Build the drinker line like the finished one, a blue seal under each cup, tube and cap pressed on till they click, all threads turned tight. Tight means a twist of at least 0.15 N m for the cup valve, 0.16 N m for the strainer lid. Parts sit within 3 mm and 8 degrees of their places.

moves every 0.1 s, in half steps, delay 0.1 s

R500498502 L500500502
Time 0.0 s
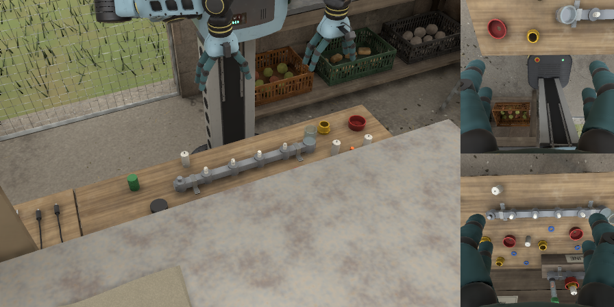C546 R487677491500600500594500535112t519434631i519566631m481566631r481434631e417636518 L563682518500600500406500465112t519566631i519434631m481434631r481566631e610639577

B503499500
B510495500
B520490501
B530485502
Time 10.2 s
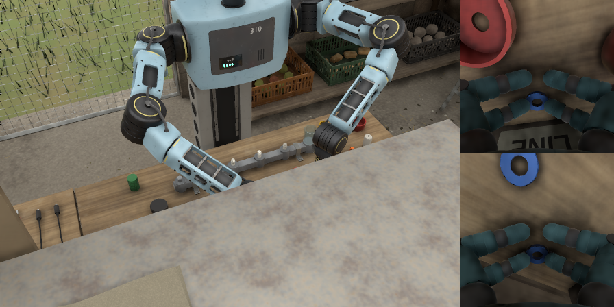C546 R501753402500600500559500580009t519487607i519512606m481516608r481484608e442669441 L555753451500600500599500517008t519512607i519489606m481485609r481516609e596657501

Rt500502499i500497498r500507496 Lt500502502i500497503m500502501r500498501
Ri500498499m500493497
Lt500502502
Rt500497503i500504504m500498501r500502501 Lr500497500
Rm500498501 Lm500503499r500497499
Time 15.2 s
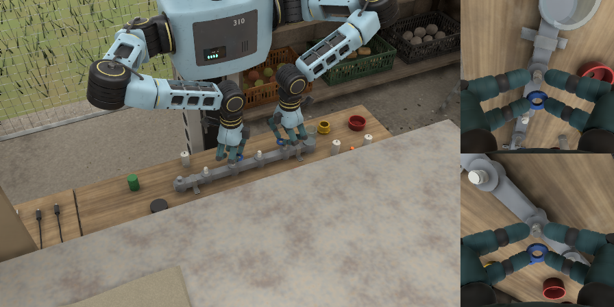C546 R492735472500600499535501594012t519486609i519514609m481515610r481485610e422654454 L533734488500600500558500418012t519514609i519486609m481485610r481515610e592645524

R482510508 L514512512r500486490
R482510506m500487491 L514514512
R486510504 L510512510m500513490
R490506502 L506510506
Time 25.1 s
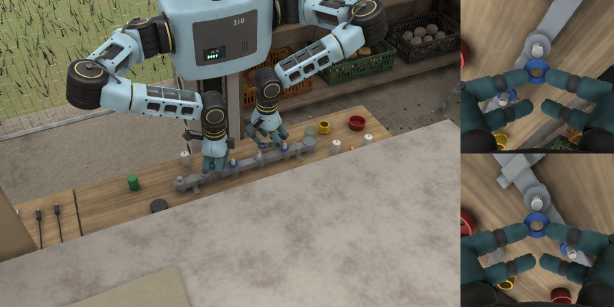C546 R481735462500600500522500598015t519484609i519515609m481509606r481491606e409655457 L517735487500600500418500557015t519515609i519484609m481488607r481512608e583650512

hold
R494502504 L498500496
R488504506t500504498i500494497m500501501r500499501 L494502492
R482506506t500503498i500495497m500502501r500498501 L490504488
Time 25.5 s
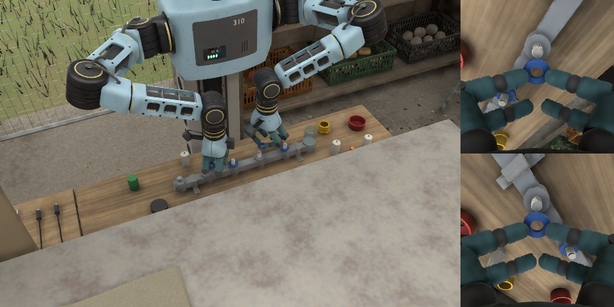C546 R480736463500600500522500598015t519484609i519515609m481509606r481491606e409655457 L517736486500600500417500556015t519515609i519484609m481488607r481512608e582651512

R482506506 L488506486
R484506506i500496497m500502501r500498501 L490506490
R490504504t500502499 L494504494
R494504504t500503498i500495497 L496504498
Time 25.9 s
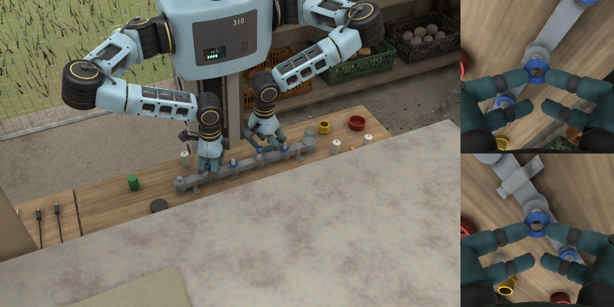C546 R478737463500600500522500598015t519485609i519516609m481511607r481489607e406656458 L515737484500600500417500556015t519515609i519484609m481488607r481512608e580652510

R498506502i500494497m500499500r500501500 L498506500
R500512502t500504498 L500512502
R500518502i500494496m500499499r500501499 L500518502
R500524502 L500524502
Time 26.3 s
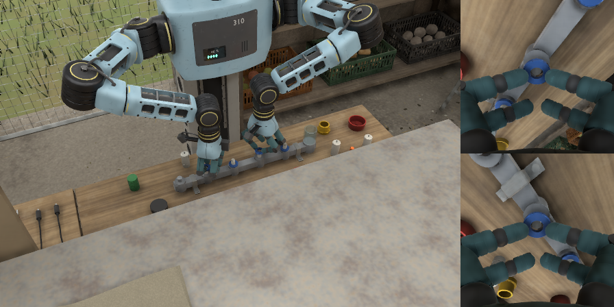C546 R477738463500600500522500598015t519484609i519515609m481510607r481490607e406656458 L515738484500600500417500556015t519515609i519484609m481488607r481512608e580652510

R500530502i500495497e510508496 L502530502i500505498
R500532502 L502536502t500497498i500506497m500502499r500498498
R502532502i500494498m500499500 L502536502t500496498i500508497m500503498r500497498
R500530502t500505497i500494497r500501500 L502534502t500495498i500508497m500503498r500497498
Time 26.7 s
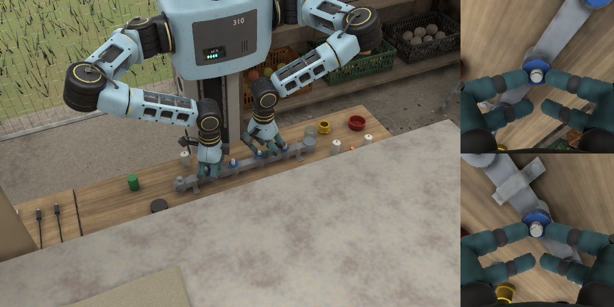C546 R477743463499600500522500598015t519484609i519515608m481510606r481490606e408658457 L515742484499600499417500556015t519515608i519484608m481490606r481511606e580655509

R500526502i500493497 L502528502
R500526502i500492497m500498499r500502499 L502524502502502498500t500495498i500508496
R500522502t500506499 L502522502
R500514502 L502512502504500498500
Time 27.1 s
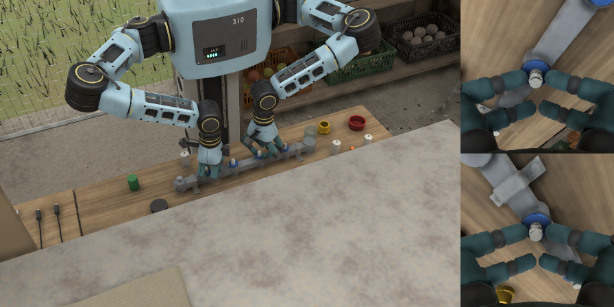C546 R477743463499600499522501598015t519484607i519515606m481508606r481492606e408658457 L514744484499600498418501557015t519514606i519483606m481491605r481509606e579656508

R500506502 L502504502
R500504502 L502502502
hold
hold
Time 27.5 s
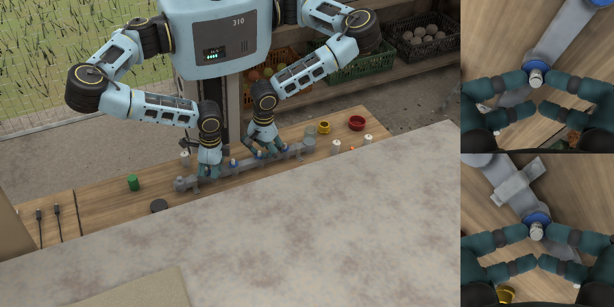C546 R477743463499600500522500598015t519484608i519516608m481508605r481492605e408658457 L514743484499600499418500557015t519515608i519483607m481491605r481509605e579656509

hold
R500506502t500503499i500496498 L502504502t500498499i500505499
Rt500500499i500500499 Lt500500499i500500499
R500504502t500498500i500502500m500502500r500498500 L502502502t500502500i500498500m500498500r500502500
R500500502t500495500i500505500m500505500r500495500 L502500502t500504500i500495500m500495500r500505500
R500492502t500490503i500510503m500514502r500486502 L502492502t500510502i500491503m500487502r500512502
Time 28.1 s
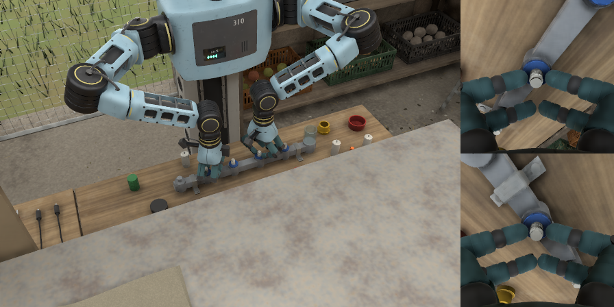C546 R477743463499600500522500598016t519484607i519516607m481509605r481491605e408658457 L515743484500600500418500557017t519515607i519483607m481491605r481510605e579655509

R500484502t500490503i500511503m500514503r500487503 L500482502t500511502m500487503r500512503
R500472502t500496502i500505502m500511503r500489503 L500470504t500506501i500496501m500490503r500510503
R500466504 L500464504i500499500m500494502r500506502
R502468502t500501499m500503501 L500470504
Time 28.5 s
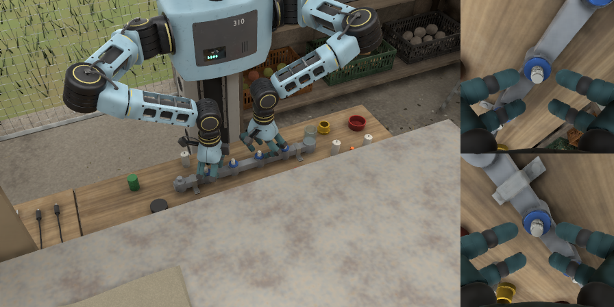C546 R477740463500600500522500598034t519475610i519525610m481522608r481478608e406657458 L515740484500600500418500557033t519525609i519475609m481478608r481522608e580653509

R502476502r500498501 L500478502m500498501
hold
hold
R500498502 L500498502
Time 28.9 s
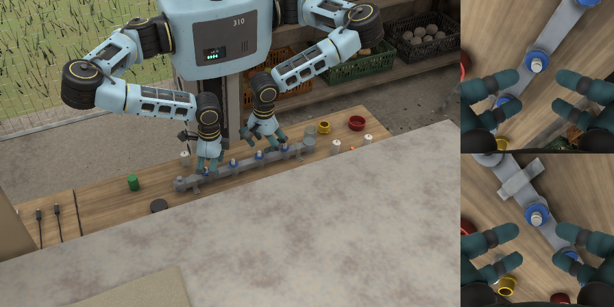C546 R477737463500600500522500598033t519475609i519525610m481524609r481476609e406656458 L515736484500600500418500557033t519525609i519475609m481476609r481524609e580652510

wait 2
Rt500500501m500501501
Rt500495507i500505506m500506507r500495506
Rt500483517i500518517m500518517r500482517
Rt500470520i500532521m500532521r500468521
Rt500467514i500531516m500531516r500468516
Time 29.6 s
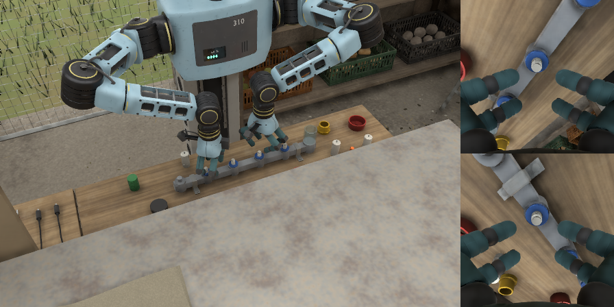C546 R477736463500600500522500598055t519464622i519535621m481535620r481465621e406655458 L515736484500600500418500557033t519525609i519475609m481476609r481524609e580652510

Rt500478506i500525506m500526506r500474506
Rt500488501m500514501
hold
hold
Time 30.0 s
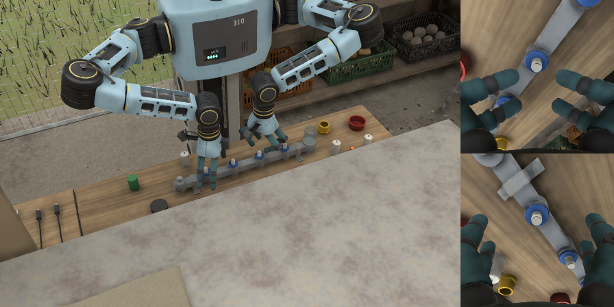C546 R477736463500600500522500598112t519435632i519565631m481565631r481435631e406655458 L515736484500600500418500557033t519525609i519475609m481476609r481524609e580652510

Ri500501500 Lt500500501i500500501r500501501
Lt500505507i500495507m500495507r500506507
Lt500517517i500482517m500482517r500518517
Lt500530521i500468521m500468521r500532521
Lt500533514i500468515m500468515r500532515
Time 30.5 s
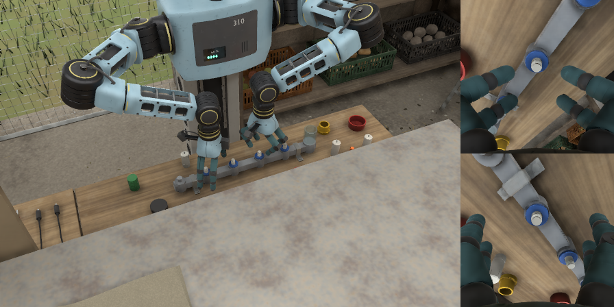C546 R477736463500600500522500598112t519434632i519566631m481566631r481434631e406655458 L515736484500600500418500557067t519542626i519459625m481460625r481540625e580652510

Lt500521505i500474506m500474506r500526506
Lt500512500i500486501m500486501
hold
hold
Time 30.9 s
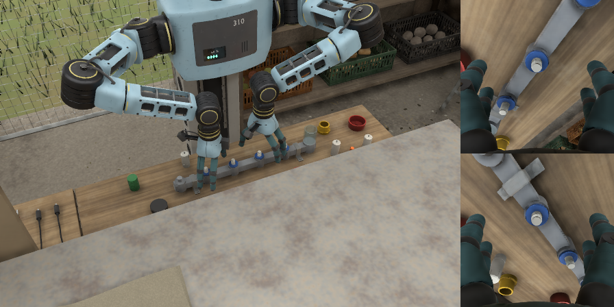C546 R477736463500600500522500598112t519434632i519566631m481566631r481434631e406655458 L515736484500600500418500557112t519566631i519434631m481434631r481566631e580652510

R500490502t500506499i500494500m500494500r500507500 L508486500t500494500i500506500m500507500r500493500
R500478496t500512499i500488500m500488500r500513500 L520470496500502500500t500488500i500512500m500512500r500487500
R500466480i500488500r500512500 L556462485500504500500t500488500m500512500r500488500e537478535
R499460458t500511500i500489500m500490500r500512500 L592464474500506500500t500489500i500510500m500511500r500489500
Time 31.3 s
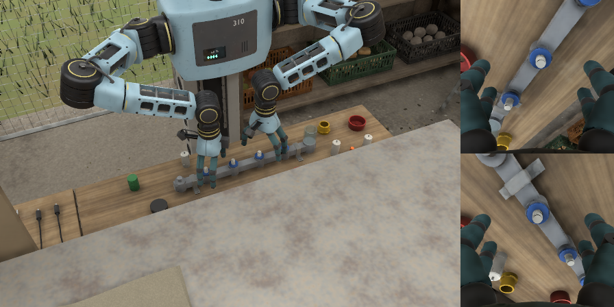C546 R477734462500600500522500598096t519444631i519556631m481557632r481444631e405654458 L518732483500600500418500558096t519555631i519443632m481444631r481556631e583650513

R499470438t500512500i500489500m500490500r500512500 L623476464500508500500t500489500i500510500m500511500r500488500
R501484424t500513500i500489500m500489500r500512500 L637490460500510500500t500489500i500511500m500511500r500488500
R499500416t500511500i500489500m500490500r500512500 L643504458500510498500t500489500i500510500m500511500r500489500
R499510416t500505500i500491500m500490500r500505500e514504494 L643512458500510498500t500496500i500510500m500504500r500496500
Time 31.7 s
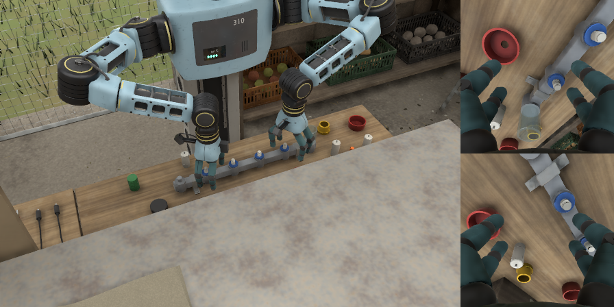C546 R477730450500600501522499598069t519459631i519544632m481545632r481457631e404654459 L540730475499600500421499562071t519542631i519455632m481456631r481543631e594650524

R497518418t500503500i500496500m500497500r500505500e514504494 L641520460500508498500t500496500i500503500m500504500r500495500
R497522422i500497500m500497500 L637522462500508498500i500504500m500504500
R499522432t500502500i500498500r500503500 L621524466500508498500m500503500
R499522444t500506499i500492499m500492499r500508499 L600522472500508498500t500494499i500509499m500508499r500492499
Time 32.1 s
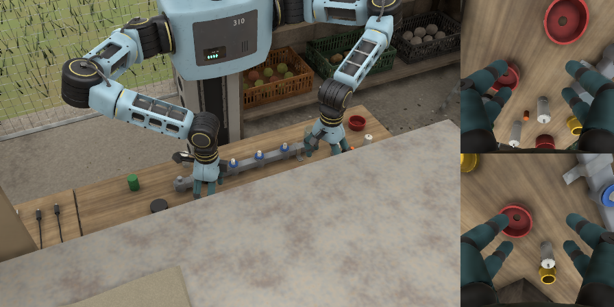C546 R477734436500600501522499598062t519461631i519539632m481541632r481462631e407655457 L564733468499600500425499566062t519539631i519460632m481461631r481539631e600654532

R499518462t500502500i500498500m500498500r500502500 L570518479t500498500i500502500m500502500r500497500
R498514478t500499500i500501500r500499500 L546514487t500501500r500501500
R498506490m500501500 Li500498500m500498500
Ri500502500 L510502500
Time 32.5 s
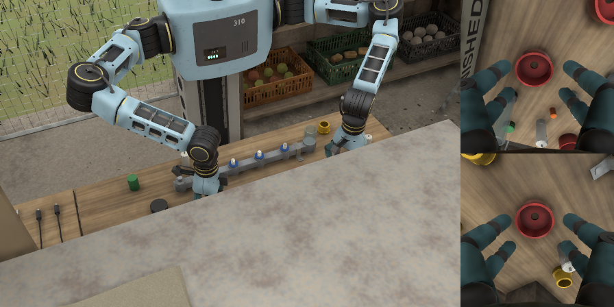C546 R477736430500600500522500598058t519463631i519537631m481538632r481463631e409657457 L574736465500600501426499568058t519537631i519463632m481463631r481537631e601656533

hold
Rr500499500
hold
R500502502 L498500500e496494494
R498510502 L498510500
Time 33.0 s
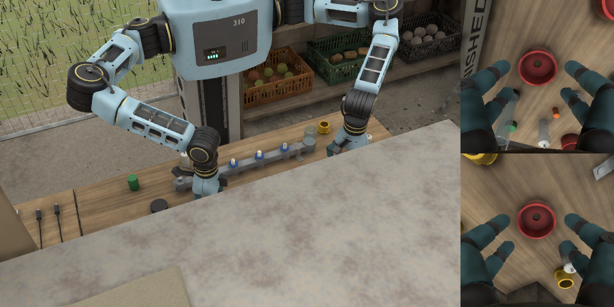C546 R477736430500600500522500598060t519462631i519538631m481538631r481462631e409657457 L574736465500600500426500567060t519538631i519462631m481462631r481538631e601656532

R498522500500500498500 L498522502
R498536500 L498538502
R498546500 L500546502
R498542502 L500540502
